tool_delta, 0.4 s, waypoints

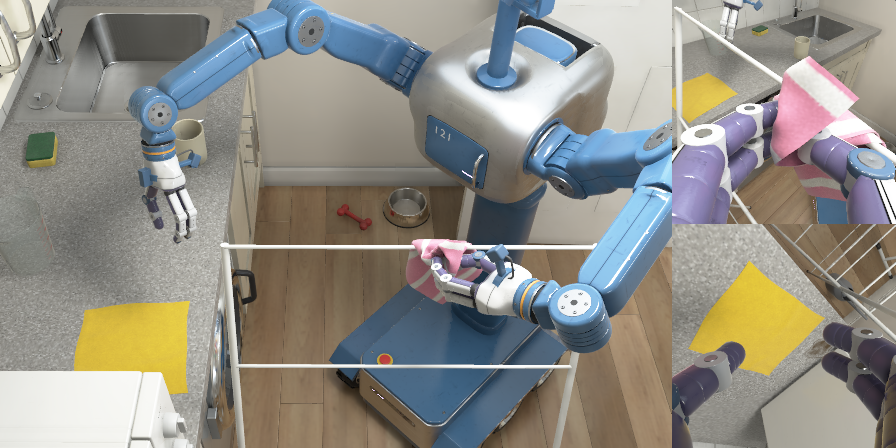R -313 1069 918, 3 93 -37, 75 -26 -61, 54, tips 0 -36 146, 12 35 147, -12 35 147. L 168 908 699, -66 37 65, 70 0 71, 0, tips 0 8 146, 12 -5 147, -12 -4 147. Camera 1304, 0 76 66, 100 0 0

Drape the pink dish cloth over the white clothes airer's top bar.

R517469583515500495501t500500500i500501499m500500500 L476498505499499500501t500467477i500527484m500527484
